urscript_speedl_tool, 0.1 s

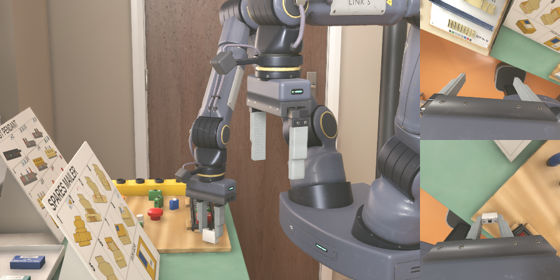R 0 478 1315, 0 100 0, -79 0 61, 35. L 95 206 851, 0 100 0, -36 0 93, 110. Base. Camera 523, 0 20 98, 100 0 0

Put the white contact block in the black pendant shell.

speedl(in_tool([-0.036, 0.038, -0.138, 0.00, 0.00, -0.26]), a=5) # right
rq_move(198) # right
speedl(in_tool([0.000, 0.000, 0.000, 0.00, 0.00, 0.00]), a=5) # left
rq_move(0) # left
set_base([0.000, 0.000, 0.00])
